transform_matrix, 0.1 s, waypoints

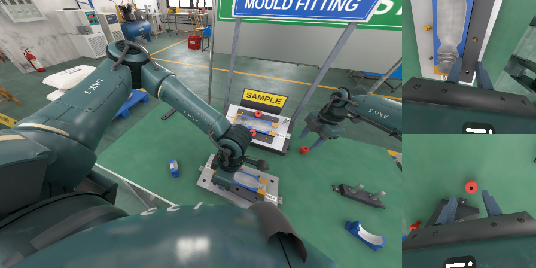R 623 -228 73, 1 0 -100, -86 -51 -1, 54. L 316 43 64, 1 0 -100, -100 1 -1, 30. Base. Head 24 46. Camera 103 33 497, 64 28 -72, 40 -91 0
right matrix: 0.507 -0.862 0.013 0.623 -0.862 -0.507 0.001 -0.228 0.006 -0.012 -1.000 0.073; gripper: 0.054
left matrix: -0.011 -1.000 0.007 0.316 -1.000 0.011 -0.002 0.043 0.002 -0.007 -1.000 0.064; gripper: 0.030
base: 0.000 0.000 0.000
head: 0.417 0.798

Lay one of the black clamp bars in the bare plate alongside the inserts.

right matrix: 0.498 -0.867 0.015 0.623 -0.867 -0.498 0.000 -0.228 0.007 -0.013 -1.000 0.073
left matrix: -0.007 -1.000 0.002 0.316 -1.000 0.007 0.007 0.043 -0.007 -0.002 -1.000 0.064; gripper: 0.040
head: 0.413 0.796
